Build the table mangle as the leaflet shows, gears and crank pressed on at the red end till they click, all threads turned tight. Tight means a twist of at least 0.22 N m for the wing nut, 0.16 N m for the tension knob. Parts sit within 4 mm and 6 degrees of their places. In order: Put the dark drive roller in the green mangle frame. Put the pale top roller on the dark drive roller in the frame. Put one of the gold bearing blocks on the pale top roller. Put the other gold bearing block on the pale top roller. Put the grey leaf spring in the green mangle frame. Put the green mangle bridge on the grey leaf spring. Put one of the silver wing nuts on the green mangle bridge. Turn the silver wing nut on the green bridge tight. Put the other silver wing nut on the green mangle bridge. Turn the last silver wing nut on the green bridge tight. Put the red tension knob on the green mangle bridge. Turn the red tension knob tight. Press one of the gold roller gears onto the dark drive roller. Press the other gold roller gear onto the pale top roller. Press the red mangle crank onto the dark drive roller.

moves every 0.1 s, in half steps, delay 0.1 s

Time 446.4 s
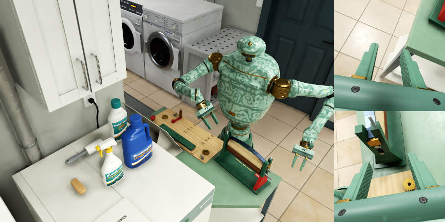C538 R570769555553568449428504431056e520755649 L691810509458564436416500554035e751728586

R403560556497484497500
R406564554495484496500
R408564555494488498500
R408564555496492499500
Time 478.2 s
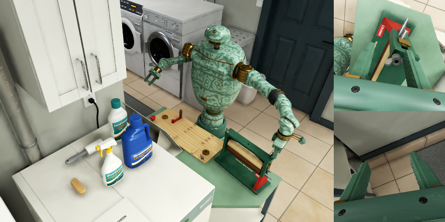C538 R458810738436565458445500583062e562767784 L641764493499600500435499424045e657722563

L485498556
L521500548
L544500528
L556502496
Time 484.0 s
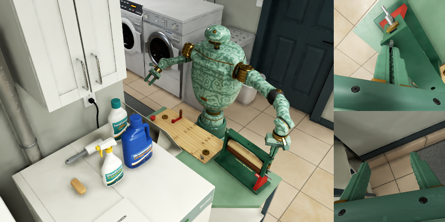C538 R458810738436565458445500583062e562767784 L638764492499600500402499520003e654720562

L498500499498540499500
L498500499499532502500
L498500499499514502500
hold
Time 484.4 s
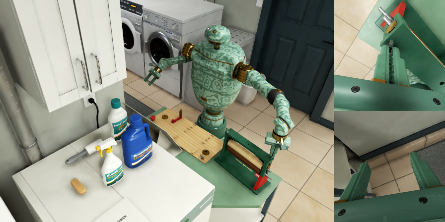C538 R458810738436565458445500583062e562767784 L638764492499600500407499536003e654720562

hold
L500500500500500500500
hold
hold
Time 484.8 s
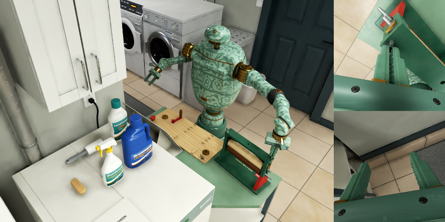C538 R458810738436565458445500583062e562767784 L638764492499600500407499536003e654720562

hold
L500500500500500500500
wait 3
L500500500500502500523
hold
hold
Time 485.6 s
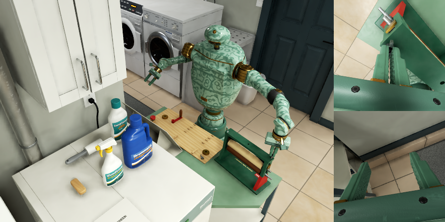C538 R458810738436565458445500583062e562767784 L638764492499600500407499536026e654720562

L500498500500500500500
hold
L499488502500502500500
L499478502499504502500
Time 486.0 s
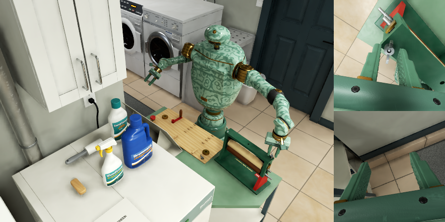C538 R458810738436565458445500583062e562767784 L638763492499600500407499537026e654720562

L499470502499504502500
L500468500500502500526
L499470502
L500476500
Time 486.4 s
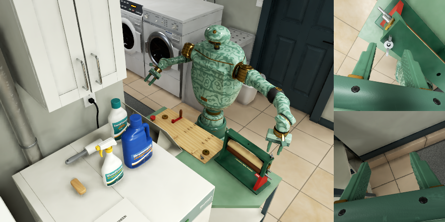C538 R458810738436565458445500583062e562767784 L638757492498600500408499538052e653717562

L499486502
L500494500
hold
hold
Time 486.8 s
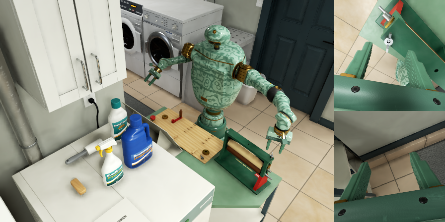C538 R458810738436565458445500583062e562767784 L638755492498600500408499538052e652716562

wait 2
B500499500
B500493500
B500483500
B500471500
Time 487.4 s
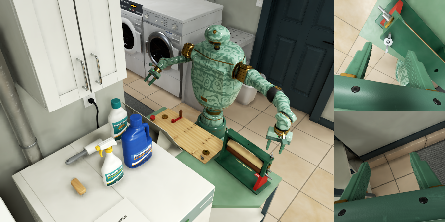C538 R458810739436565458445500583062e561767785 L638756493498600500408498538052e651716563

B500461500
B500453500
B500448500
B500445500
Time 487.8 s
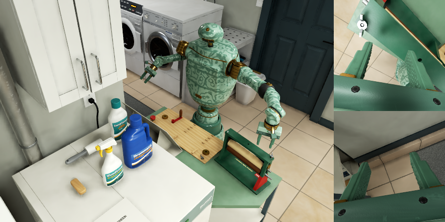C538 R445810751436565458445500584062e546767799 L625755505498600500408499538052e637716577

B500446500
B500449500
B500455500
B500464501
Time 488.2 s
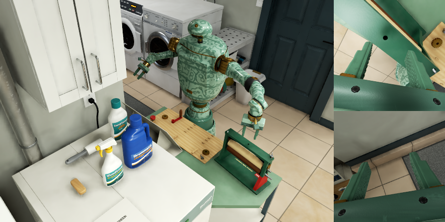C538 R429810767436565458445500583062e531767814 L609755521499600500408499538052e622716592

B500475501
B500487500
hold
hold
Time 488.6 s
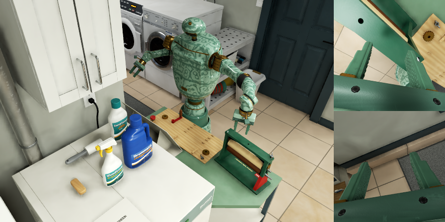C538 R423810773436565458445500583062e526767819 L603755527499600500408499538052e617716597

hold
hold
hold
hold
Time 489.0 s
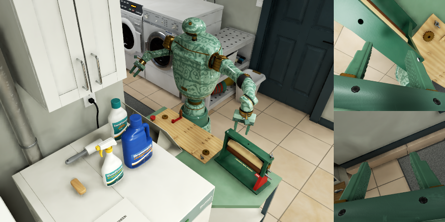C538 R423810773436565458445500583062e526767819 L603755527498600500408499538052e617716597

L489504496496504499500
L475508494490508499500
L453516490484514499500
L437524487478518497500
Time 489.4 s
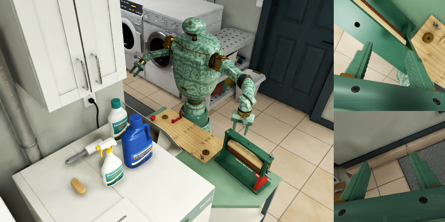C538 R423810773436565458445500583062e526767819 L600757526499600495409501542052e619718597

L420538488477522499500
L410552493481526500500
L411566504489528503500
L414576513497528503500
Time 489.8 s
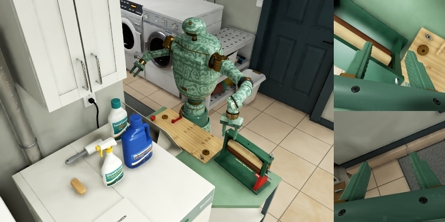C538 R423810773436565458445500583062e526767819 L585764524499598482416509553052e619722597

L423584524503528503500
L431590533508530500500
L439594542511532497500
L445594548513534493500
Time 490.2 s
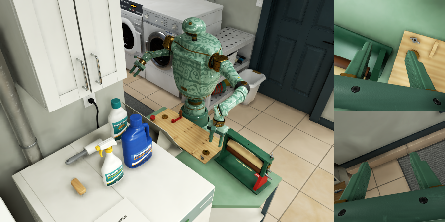C538 R423810773436565458445500583062e526767819 L567783529495599485430507571052e613731595

L455590549513530492500
L467586546515526492500
L479572535513518493500
L488558526509512497500
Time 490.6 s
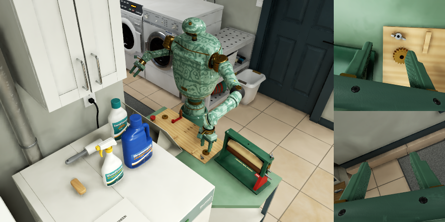C538 R423810773436565458445500583062e526767819 L559802539498600496447503585052e607738594

L495540515
L498524508502502501500
L499510502
hold
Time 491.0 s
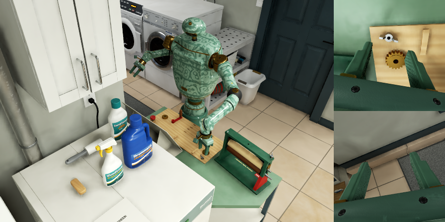C538 R423810773436565458445500583062e526767819 L557809541499600499450500587052e605740595

hold
hold
L501506498
L501514498
L499524497
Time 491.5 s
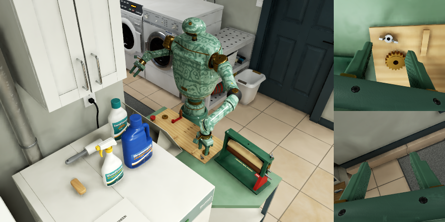C538 R423810773436565458445500583062e526767819 L557811541499600499450500587052e605741595

L499530497
L499534497
L501534498
L501530498500500500500
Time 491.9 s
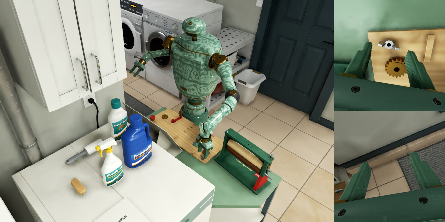C538 R423810773436565458445500583062e526767819 L557817540499600499450500587052e602744595

L500526500
L500520500
L500512500500500500500
L500506500
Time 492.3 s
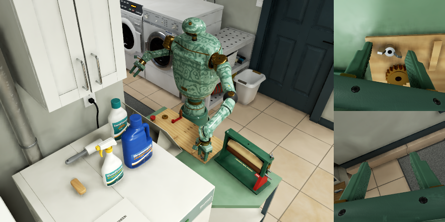C538 R423810773436565458445500583062e526767819 L557822540499600500450500587052e600747596

hold
hold
hold
L500498500500500500460
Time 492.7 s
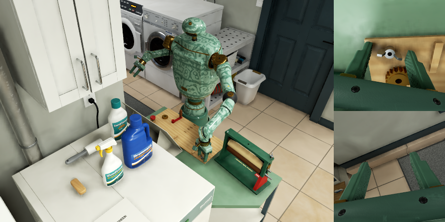C538 R423810773436565458445500583062e526767819 L557823540499600500450500587052e600747596

L500498500500500500460
L500500500500500500462
hold
L499496502
L499488502
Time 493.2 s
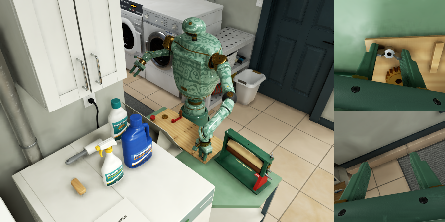C538 R423810773436565458445500583062e526767819 L557823540499600500450500587034e600747596

L499472497
L495454494500496500500
L489434488500488500500
L482416478500476500500
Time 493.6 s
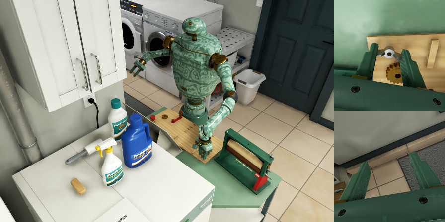C538 R423810773436565458445500583062e526767819 L556816540499600499448500586034e600743595

L478402470500466500500
L477392466500456500500
L492388466500448500500
L513388471500446500500
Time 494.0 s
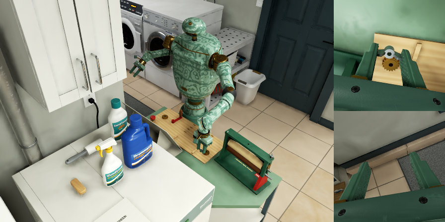C538 R423810773436565458445500583062e526767819 L552795533499600499428500569034e594733593

L541396481501448498500
L566404497501452498500
L586414514500456500500
L599424526500462500500
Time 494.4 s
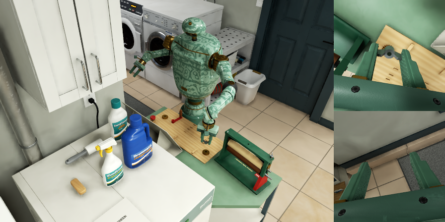C538 R423810773436565458445500583062e526767819 L562774531499600499408500538034e603723593

L602434536502468501500
L599444539503470499500
L584462534503474499500
L565480526503482499500
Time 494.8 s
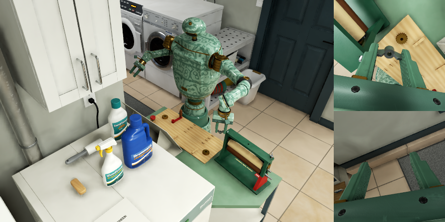C538 R423810773436565458445500583062e526767819 L580762536499600498402499517034e619720597

L543496517502488501500
L522508509
L507512504
hold
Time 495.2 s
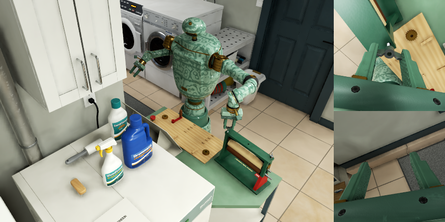C538 R423810773436565458445500583062e526767819 L590760540499600499400499507034e628721601

hold
hold
L499500502
L499504502
L499506502501500498500
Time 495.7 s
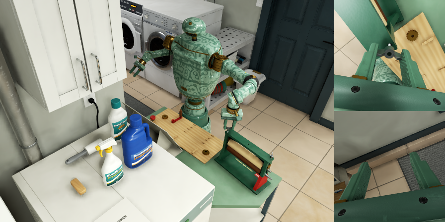C538 R423810773436565458445500583062e526767819 L590761541499600499400499507034e629721601

L499508504
L499510504
L499510502
L502510501
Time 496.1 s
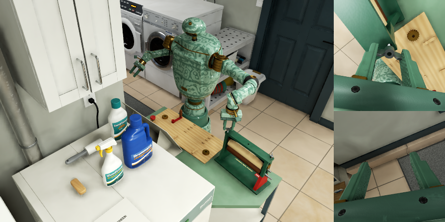C538 R423810773436565458445500583062e526767819 L589763541500600500400500508034e629722601

L500508500
L500510500
L500510500
L499508502
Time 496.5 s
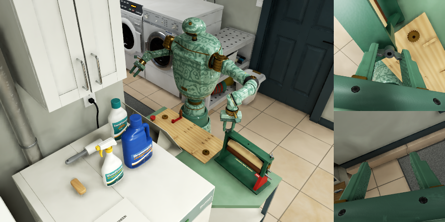C538 R423810773436565458445500583062e526767819 L590765541500600499400500507034e629722601

L499510502
L499500502
hold
hold
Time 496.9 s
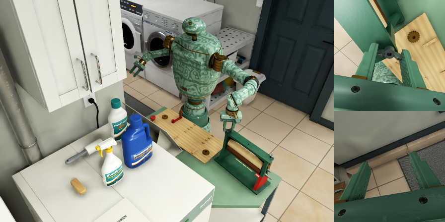C538 R423810773436565458445500583062e526767819 L590765541500600499400500507034e629722601

hold
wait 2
L499498502502542501500
L499498502502586501500
L497498501500606500500
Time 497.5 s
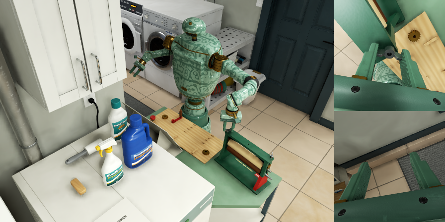C538 R423810773436565458445500583062e526767819 L590765541500600500404500527034e629722601

L497498501499602502500
L497498501499584502500
L499498502500562500511
L499498502502534501500
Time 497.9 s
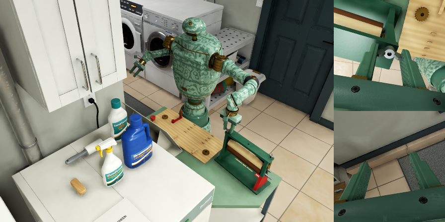C538 R423810773436565458445500583062e526767819 L590765541500600500436500577034e629721601

L500498500500512500500
L500500500
hold
hold
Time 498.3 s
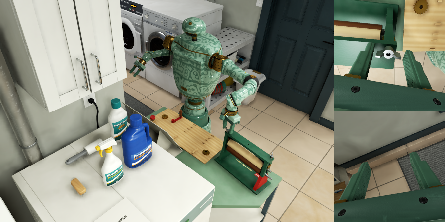C538 R423810773436565458445500583062e526767819 L589765541500600500449500586045e629721601

hold
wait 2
L503500499
hold
hold
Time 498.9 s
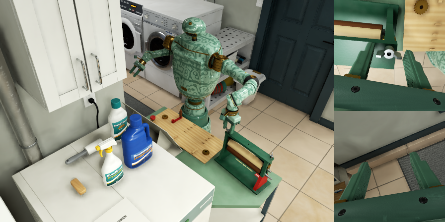C538 R423810773436565458445500583062e526767819 L590765541500600500449500586045e629721601

hold
L517490507
L533484508
L547488490
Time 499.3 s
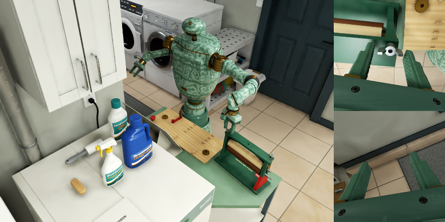C538 R423810773436565458445500583062e526767819 L593764542500600499449500586045e631721602

L546494466
L524500449
L494500446
L465500458
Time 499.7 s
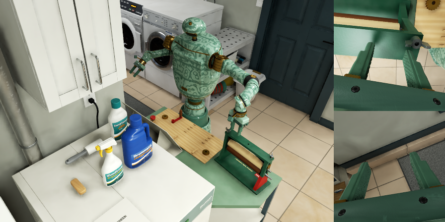C538 R423810773436565458445500583062e526767819 L598763533499600500449499586046e625720599

L447498475
L445498502
L456500526
L487500548
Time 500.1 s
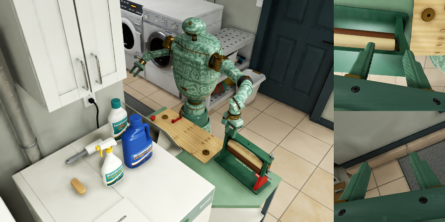C538 R423810772436565458445500583062e526767819 L589763532500600500449500586045e620719597

L514498555
L542498540501500503500
L555500517
L550500486
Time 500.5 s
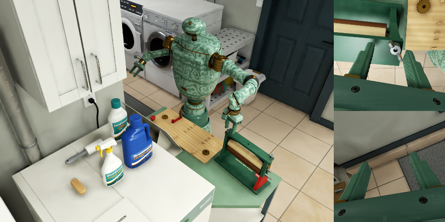C538 R423810773436565458445500583062e526767819 L595763540499600499449500586046e631721602

L533500462
L501500448
L476500451
L453500471
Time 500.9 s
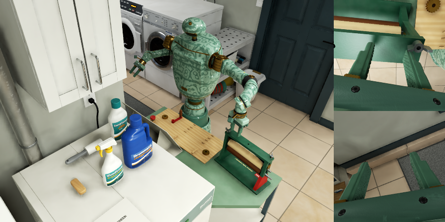C538 R423810773436565458445500583062e526767819 L598763533499600500449499586046e626720600

L443500495
L453500523
L476500545
L509500553500500500500
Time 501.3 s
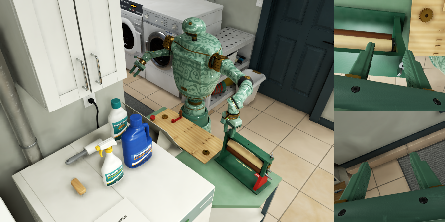C538 R423810773436565458445500583062e526767819 L588764534500600500449500586045e622720598

L536498547
L554498523
L558500497
L537502468
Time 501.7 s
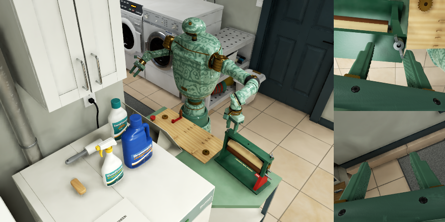C538 R423810773436565458445500583062e526767819 L597763539499600499449500586046e631721602

L512500449
L480500450
L455500463
L445500489
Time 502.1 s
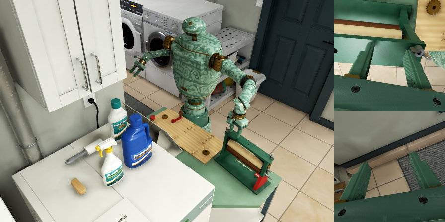C538 R423810773436565458445500583062e526767819 L596764531499600501449499586045e623720598

L449500516
L473498540
L500498552
L529498549
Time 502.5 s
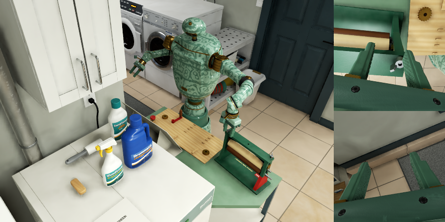C538 R423810773436565458445500583062e526767819 L589764536500600499449501586045e624721599

L551500532
L558500503
L546500474
L517500453
